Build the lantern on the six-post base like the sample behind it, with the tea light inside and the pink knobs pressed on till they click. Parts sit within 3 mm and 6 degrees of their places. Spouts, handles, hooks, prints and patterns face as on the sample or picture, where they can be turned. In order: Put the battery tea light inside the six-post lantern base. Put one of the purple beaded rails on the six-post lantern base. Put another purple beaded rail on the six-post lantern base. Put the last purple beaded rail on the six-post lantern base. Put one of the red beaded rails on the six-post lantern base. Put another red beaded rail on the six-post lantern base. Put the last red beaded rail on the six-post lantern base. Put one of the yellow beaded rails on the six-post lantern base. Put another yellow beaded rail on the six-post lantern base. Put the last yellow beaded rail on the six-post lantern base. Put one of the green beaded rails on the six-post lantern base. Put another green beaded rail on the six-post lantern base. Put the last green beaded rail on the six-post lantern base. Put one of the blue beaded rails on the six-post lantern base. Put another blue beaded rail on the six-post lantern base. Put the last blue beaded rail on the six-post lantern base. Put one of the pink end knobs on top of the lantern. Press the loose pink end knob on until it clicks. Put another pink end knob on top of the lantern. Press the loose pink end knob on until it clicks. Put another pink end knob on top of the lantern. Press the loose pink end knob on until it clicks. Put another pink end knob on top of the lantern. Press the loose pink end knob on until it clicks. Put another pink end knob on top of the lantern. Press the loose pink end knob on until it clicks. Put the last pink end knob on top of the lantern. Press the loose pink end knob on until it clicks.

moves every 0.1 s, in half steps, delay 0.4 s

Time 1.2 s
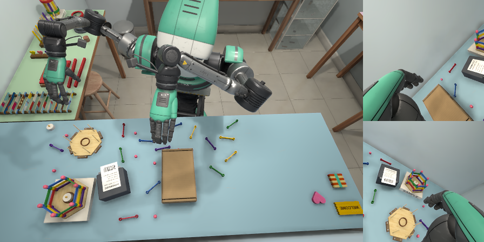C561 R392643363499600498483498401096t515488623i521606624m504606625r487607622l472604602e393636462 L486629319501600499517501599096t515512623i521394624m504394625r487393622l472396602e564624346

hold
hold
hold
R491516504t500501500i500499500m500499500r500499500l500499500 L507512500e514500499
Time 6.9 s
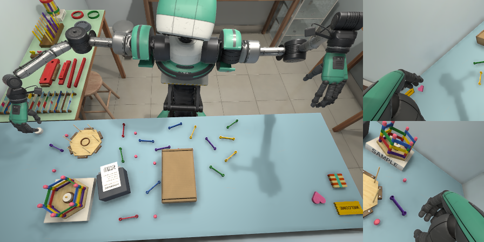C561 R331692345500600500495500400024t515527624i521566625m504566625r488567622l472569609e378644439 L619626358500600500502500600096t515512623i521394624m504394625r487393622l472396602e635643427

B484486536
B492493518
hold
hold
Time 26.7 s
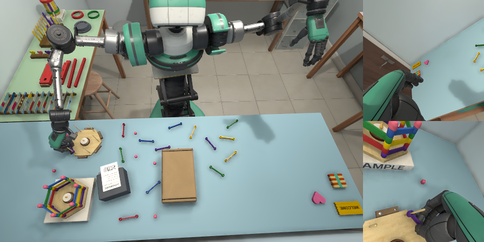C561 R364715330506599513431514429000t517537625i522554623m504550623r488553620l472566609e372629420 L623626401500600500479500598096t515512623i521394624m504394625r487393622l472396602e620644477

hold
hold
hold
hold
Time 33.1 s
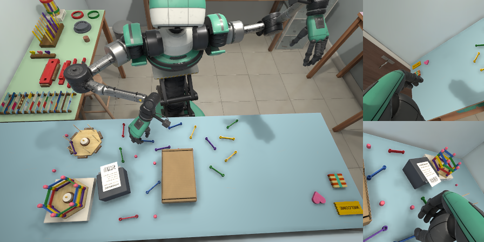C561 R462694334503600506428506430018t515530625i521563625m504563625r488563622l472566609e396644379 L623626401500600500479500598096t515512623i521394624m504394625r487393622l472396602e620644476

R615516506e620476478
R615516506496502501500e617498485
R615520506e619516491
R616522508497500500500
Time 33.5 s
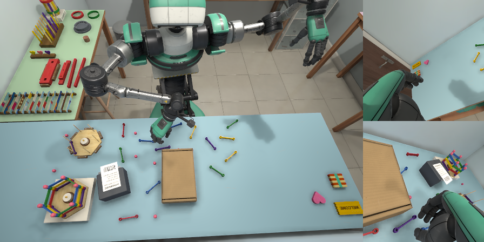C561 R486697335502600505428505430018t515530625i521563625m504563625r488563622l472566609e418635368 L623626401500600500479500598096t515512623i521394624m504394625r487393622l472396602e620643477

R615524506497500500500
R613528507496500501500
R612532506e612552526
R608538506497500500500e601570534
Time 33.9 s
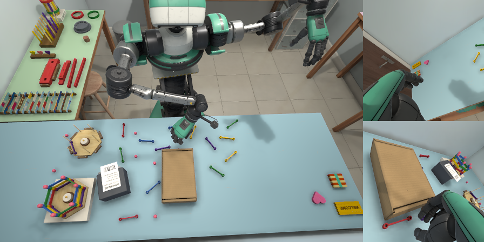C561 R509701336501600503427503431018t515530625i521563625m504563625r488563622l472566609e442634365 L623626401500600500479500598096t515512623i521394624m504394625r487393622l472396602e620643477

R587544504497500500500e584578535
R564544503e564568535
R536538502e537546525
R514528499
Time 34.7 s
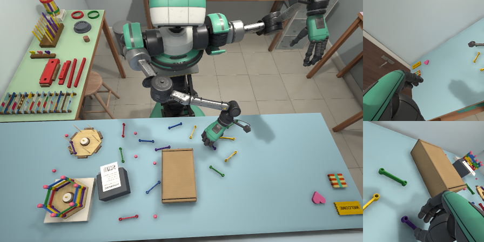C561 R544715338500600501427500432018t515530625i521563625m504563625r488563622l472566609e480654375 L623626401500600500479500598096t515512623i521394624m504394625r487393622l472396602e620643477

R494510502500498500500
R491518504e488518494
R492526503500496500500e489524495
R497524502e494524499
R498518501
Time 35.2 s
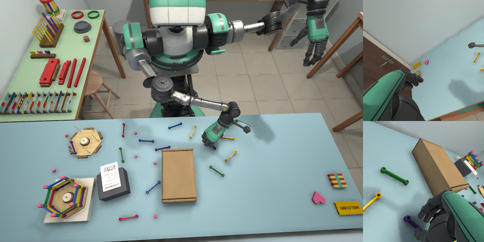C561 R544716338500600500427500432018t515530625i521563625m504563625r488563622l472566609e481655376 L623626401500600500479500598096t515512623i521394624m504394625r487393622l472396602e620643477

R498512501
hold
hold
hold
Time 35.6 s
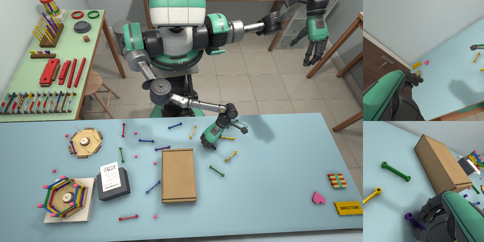C561 R543721339500600500428500430018t515530625i521563625m504563625r488563622l472566609e479659375 L623626401500600500479500598096t515512623i521394624m504394625r487393622l472396602e620643477

Rt500501500i500496500m500495501r499495500
Rt501508500i500491497m500494499r499494499
Rt502515497i500491497m500493498r500494499
Ri500491497m500492497r501493498
Rt501511497i499492497m500493498
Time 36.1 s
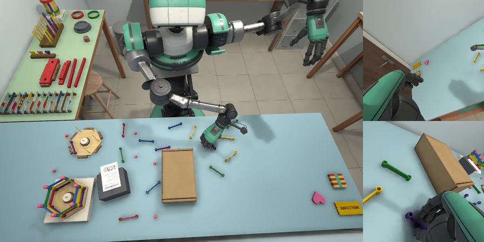C561 R543721339500600500428500430017t515530625i521563625m504563625r488563622l472566609e479660375 L623626401500600500479500598096t515512623i521394624m504394625r487393622l472396602e620643477

Rt501508498i499491496m500493498
Ri499491496m501493497
R500504500m501492496
Ri500491496m501491495
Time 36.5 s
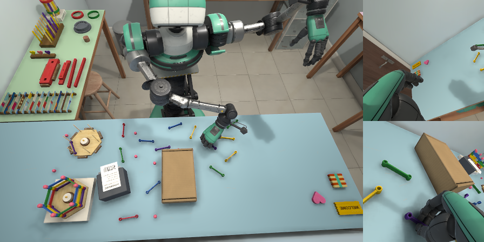C561 R543721339500600500429500430000t516539624i521554623m504555624r488555620l472566609e479660375 L623626402500600500479500598096t515512623i521394624m504394625r487393622l472396602e620643477

hold
hold
R496488501500498500500i499491496
R488470501500496500500
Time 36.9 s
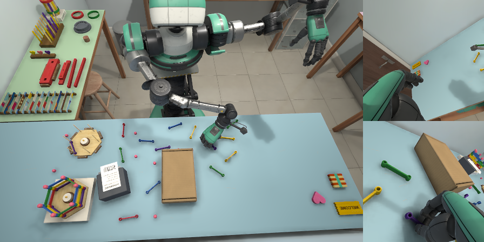C561 R543721339500600500428500430000t516538624i521552622m505551623r488553620l472566609e479660375 L623626401500600500479500598096t515512623i521394624m504394625r487393622l472396602e620643477

R462448498500486500500m499500500
R434436498502476499500i498492496m499501500
R408438495502468499500m499502499
R396446496503462498500i499491496e362462462
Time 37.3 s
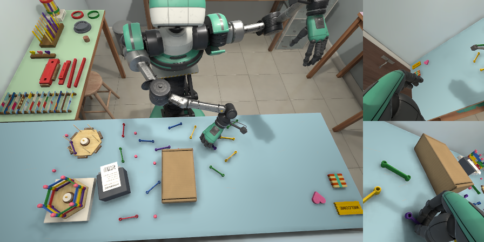C561 R542720339500600500429500430000t517536625i522551622m505550622r488553620l472566609e478660374 L623626401500600500479500598096t515512623i521394624m504394625r487393622l472396602e620643477

R390458495504460499500i500491495m499499498e356464475
R389464496504460499500m500497499e355468491
R390472498506460501500e356478505
R392474497504460499500e355480521
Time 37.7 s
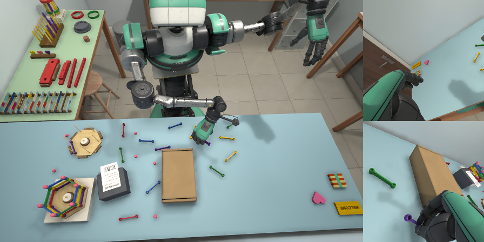C561 R529708338501600500442501418000t516536625i520549621m504552622r488553620l472566609e462654367 L623626401500600500479500598096t515512623i521394624m504394625r487393622l472396602e620643477

R392478497504460499500m501499501
R390478495503460500500m501498501
R390482495504460502500m501497500
R390484495503460500500m501496499r500499500
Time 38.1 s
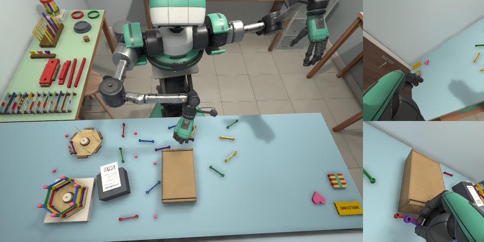C561 R507702338501600503467503406000t516535625i522548620m504551621r488553620l472566609e432648364 L623626401500600500479500598096t515512623i521394624m504394625r487393622l472396602e620643477

R393484495504460499500m500496498
R392486497504460499500m499495497
R390488495504460502500
R390490495504460502500
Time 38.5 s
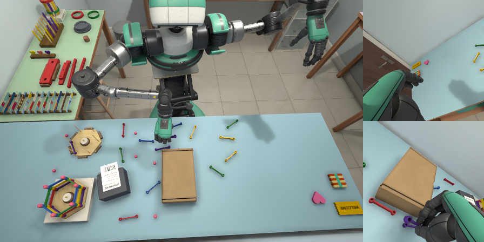C561 R485698337500600505495505400000t516535625i522547620m505551623r488553620l472566609e405646373 L623626401500600500479500598096t515512623i521394624m504394625r487393622l472396602e620643477

R393490495504460502500
R393490495503460500500
R393492495503458500500
R390494495503458500500
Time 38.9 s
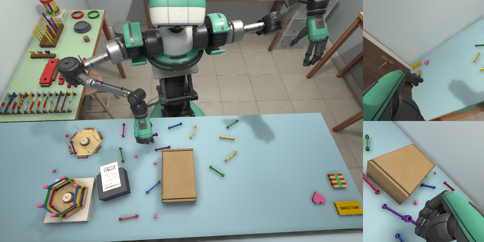C561 R463695336498600507523507403000t515535625i522547620m504549622r488552620l472566609e383647392 L623626401500600500479500598096t515512623i521394624m504394625r487393622l472396602e620643477

R390494495502458503500
R392496497502460503500
R393498495502460503500
R393500495502458503500e494506522
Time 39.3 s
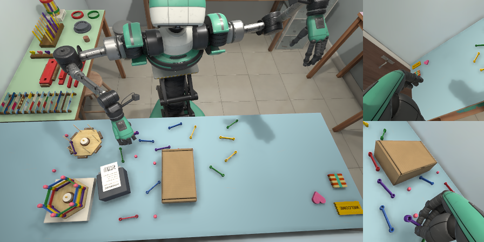C561 R442693335496600508549509413000t515535625i522547620m504549622r488552620l472566609e373648410 L623626401500600500479500598096t515512623i521394624m504394625r487393622l472396602e620643477

R393502495502458503500e495506511
R393504495502458503500e498504501
R400504495502462503500e503500493
R410510498502466503500
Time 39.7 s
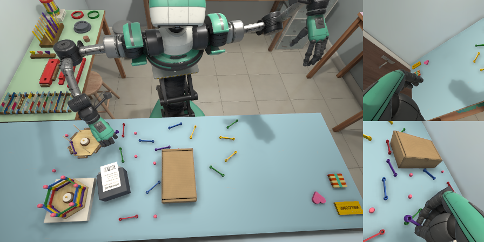C561 R420693334492599508570511430000t515535625i522547620m504549622r488552620l472566609e369648421 L623626401500600500479500598096t515512623i521394624m504394625r487393622l472396602e620643477

R433514499501474502500
R457512499500482503500
R480510500
hold
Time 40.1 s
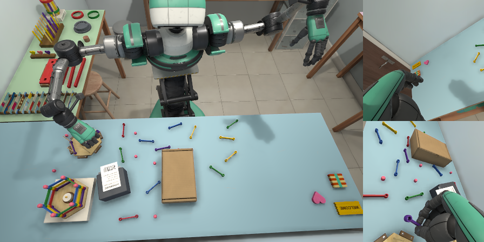C561 R399694334488599507586513451000t515535625i522547620m504549622r488552620l472566609e369648422 L623626401500600500479500598096t515512623i521394624m504394625r487393622l472396602e620644477

R500500500
hold
hold
R506502498495508511500
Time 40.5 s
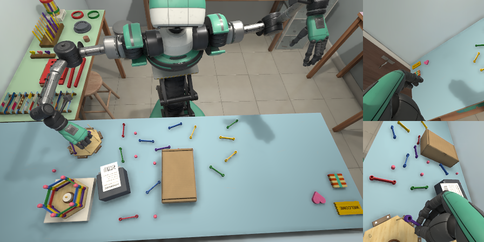C561 R391696333486599505591514461000t515535625i522547620m504549622r488552620l472566609e370649420 L623626401500600500479500598096t515512623i521394624m504394625r487393622l472396602e620644476

R509504496491514521500
R510506497490514520500
R509506499492510513500
R504508499
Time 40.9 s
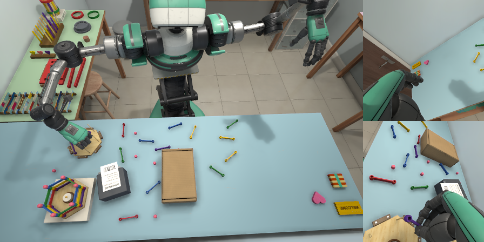C561 R391696333486599505591515460000t515535625i522547620m504549622r488552620l472566609e370649420 L623626401500600500479500598096t515512623i521394624m504394625r487393622l472396602e620644476

R502510499
R498512501
R498516501
R500532500
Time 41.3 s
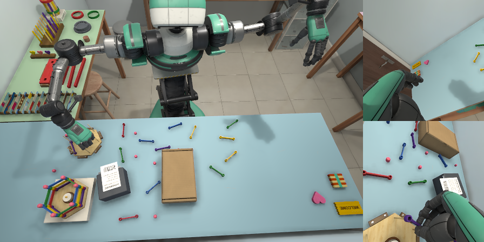C561 R392697333474597501584523452000t515535625i522547620m504549622r488552620l472566609e369649423 L623626401500600500479500598096t515512623i521394624m504394625r487393622l472396602e620644476

R500550500
R500562500
R500564500
R501562502
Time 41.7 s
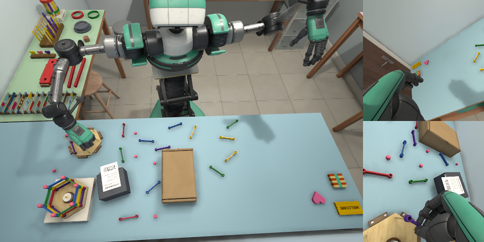C561 R392700332474597501584523451000t515535625i522547620m504549622r488552620l472566609e369649423 L623626401500600500479500598096t515512623i521394624m504394625r487393622l472396602e620644476

R501558502
R500540500
R500520500
R500504500
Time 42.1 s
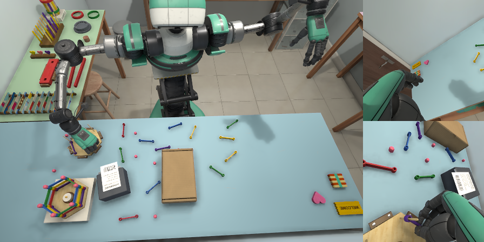C561 R392712332474597501584523452000t515535625i522547620m504549622r488552620l472566609e369649422 L623626401500600500479500598096t515512623i521394624m504394625r487393622l472396602e620644476

hold
hold
Rt501506498i499497498m500501500
Rt500499500i500499500m500499500
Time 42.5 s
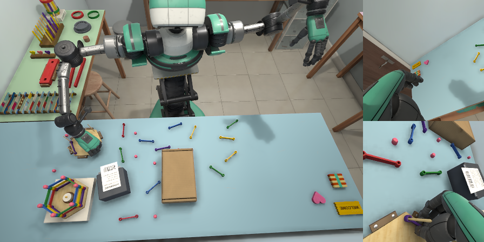C561 R392719332474597501584523452000t515535625i522547620m504549622r488552620l472566609e369649421 L623626401500600500479500598096t515512623i521394624m504394625r487393622l472396602e620644476

R497498502i500501500m500501500r500501500l500501500
R495494503t500499500i501502500m500502500r500502500l500502500
R497480502t500499500i500503500m500503500r500503500l500503500
R498460501t500498500i500503500m500503500r500504500l500504500
R500432500t500496500i500510503m500508502r500508501l500504500
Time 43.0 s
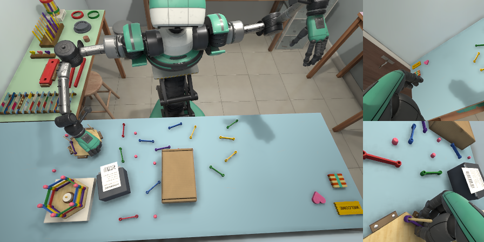C561 R392719332474597501584523452001t515533626i522548620m504549622r488552620l472566609e369649421 L623626401500600500479500598096t515512623i521394624m504394625r487393622l472396602e620644476

R500414500t500498499i500511504m500509502r500507501l500501500
R502414499i499509504m500508502r500506501l500498500
R506428498t500501499l500496500
R530448498499502496500m500502501l500496500
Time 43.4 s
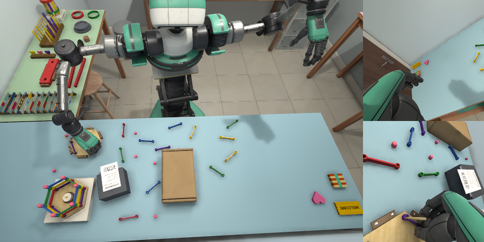C561 R392714333474597501584523452006t515531626i522551620m504553622r488556620l472569609e369649422 L623626401500600500479500598096t515512623i521394624m504394625r487393622l472396602e620644476

R561466496499502491500i500501501
R587476494498502487500
R603480493497504485500
R609484491496504484500
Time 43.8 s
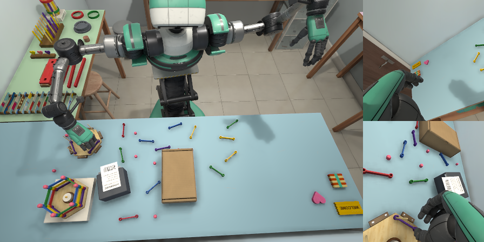C561 R393698333474597501584523451016t515530625i521562625m504562624r488563621l472568609e369648423 L623626401500600500479500598096t515512623i521394624m504394625r487393622l472396602e620644476

R610488492496504484500
R610490492496502484500
R610492492496504484500
R610492492496504481500
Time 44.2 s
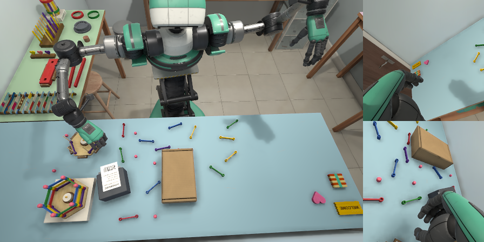C561 R411693331483599499585514449017t515531624i521563626m504562625r488563621l472566609e369648421 L623626401500600500479500598096t515512623i521394624m504394625r487393622l472396602e620644476

R611494494496504481500
R611494494494502482500
R611496494494502485500e519498452
R610496492494504485500e525500450
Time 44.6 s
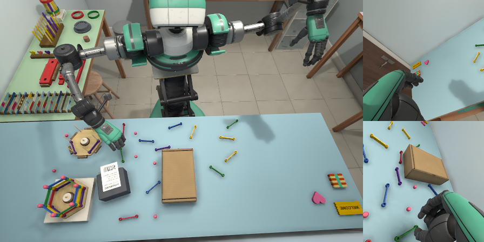C561 R433692329494600497585503447017t515531624i521563626m504562625r488563621l472566609e371648414 L623626401500600500479500598096t515512623i521394624m504394625r487393622l472396602e620644476

R610496492494504482500e529502447
R610500492494504482500
R610498492494504482500
R612498491493504483500
